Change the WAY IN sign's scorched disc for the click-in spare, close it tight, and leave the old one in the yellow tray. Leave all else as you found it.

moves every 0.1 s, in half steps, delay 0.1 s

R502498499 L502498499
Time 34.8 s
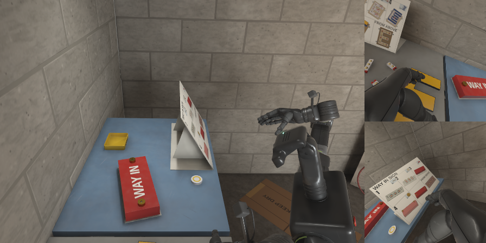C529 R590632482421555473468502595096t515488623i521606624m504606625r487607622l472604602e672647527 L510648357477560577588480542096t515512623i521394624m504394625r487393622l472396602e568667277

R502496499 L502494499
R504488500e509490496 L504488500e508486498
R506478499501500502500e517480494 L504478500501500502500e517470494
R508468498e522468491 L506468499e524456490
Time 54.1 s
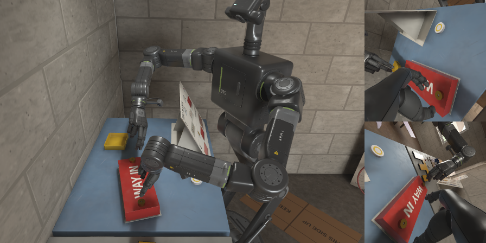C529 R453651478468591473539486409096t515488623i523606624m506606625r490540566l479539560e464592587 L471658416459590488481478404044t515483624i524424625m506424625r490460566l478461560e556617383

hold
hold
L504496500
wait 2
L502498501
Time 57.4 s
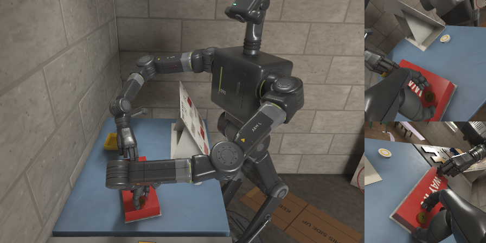C529 R449671476500600500537500407044t515518624i524577625m506576625r490540566l478539560e458600568 L466671416500600500477500403044t515483624i524424625m506424625r490460566l478461560e532615400

R503498499
R505496498
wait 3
R501502498t500502500i500498500m500498500 L504502500t500497500i500503500m501503500
R501506498502500501500t500504500m500499500r500500499l501500499 L504506500t500495500r500500499
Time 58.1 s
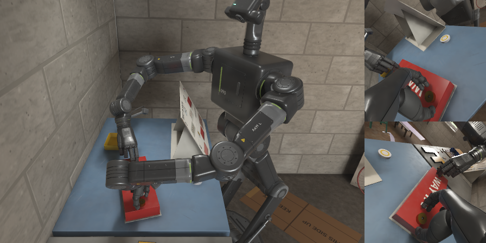C529 R449671476500600500537500407044t515518624i524576625m506576625r490540566l478539560e458600568 L466671416500600500477500403044t515483624i524424625m506424625r490460566l478461560e532615400

R502506496t501516497i499493499m500493498r500500497l501500498 L504508500t501483497i499508499m500508498r500500497l501499498
R503504499t500501500i500499500m500499500r500500499l501500500 L503504499t500497500i500502500m500502500r500500499l501500500
Rt501511498i499494499m500494499r500500499l500500499 Lt500503500i500499500m500499500r500500501
Rt499493502i500502501m500502502r500500502l500500501 Lt499508501m500497501l500500501
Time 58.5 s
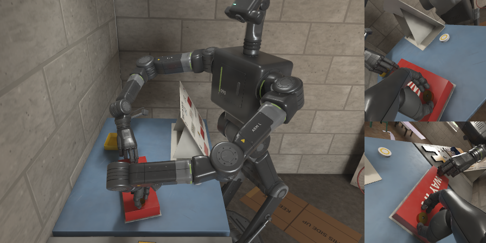C529 R449672476500600500537500407032t515525623i523572625m506572624r490540565l479539559e458600567 L466673416500600500477500403030t515474623i523429625m506429625r490460565l479461559e532616400

Rm500502501r500500501
Rt499492501i501503501 Lt500501500
Rt500497500i501502500
Rt500508500i501495500m500494500 Lt500494500i500505500m500505500
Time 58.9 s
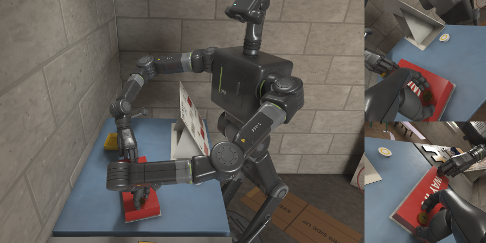C529 R449672476500600500537500407039t514520625i523572625m506573625r490540566l479539560e458600567 L466672416500600500477500403038t515480624i524427625m506427625r490460566l479461560e532616400

R503498499t500513500i500489500m500488500 Lt500489500i500511500m500511500
R503496499t500513500i500488500m500488500 L504496502t500489500i500512500m500512500
Rt501507498i499497499m500498499 Lt500498500i500502500m500501500
R503498499500498500500t502518494i499496498m500496497r500500498l500500498 Lt501489497i499503499m500503498r500500498l500500499
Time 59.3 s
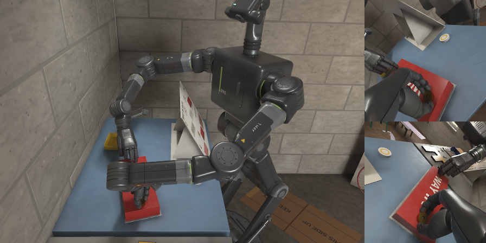C529 R449672476500600501537501407021t514527625i524563626m506563626r490540566l479539560e458600567 L466672416500600500477500403021t515473625i524436626m506436626r490460566l479461560e532616400

Rt503523491i498493496m500494495r500500497 L503498499500498500500t503476491i498508496m499509495r500500497l500500497
R504496497498496499500t503524491i498490497m500491496l501500497 Lt504468487i498514495m499514493l501500497
R505496498498496499500t503526490i498489496m499490496r500500497 L504496502500496500500t503471488m499513494r500500497
R505494498500490500500t504528488i498487495m499489495r500500497l501501497 L503496504500490500500t503470488i498515495m500514494r500500497l501499498
